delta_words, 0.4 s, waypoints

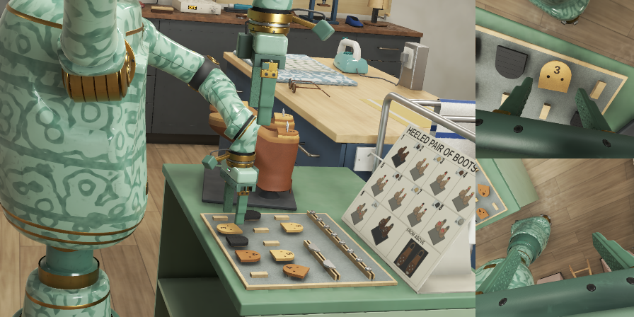R 62 270 1214, 0 100 0, 8 0 -100, 110. L 56 643 1739, -1 100 1, -37 -1 93, 66. Base. Camera 702, 3 28 96, 99 -10 0

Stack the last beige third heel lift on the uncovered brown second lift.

R right 0 L left 1 down 29 tipaway 0 B500500500
